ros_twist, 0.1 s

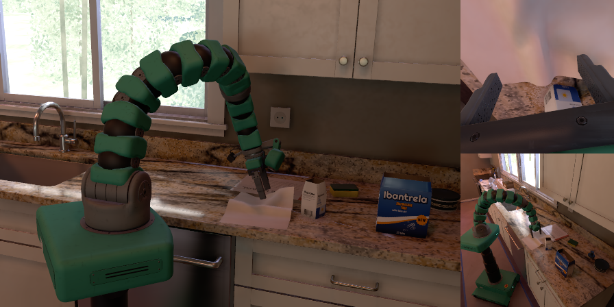R 560 156 78, 24 -20 -95, 63 78 0, 90. Camera -260 -1191 619, 44 86 -26, 89 -45 3

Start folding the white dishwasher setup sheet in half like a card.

twist: {linear: {x: 0.099, y: -0.072, z: 0.020}, angular: {x: -0.05, y: -0.07, z: -0.09}}
gripper: {position: 0.090}
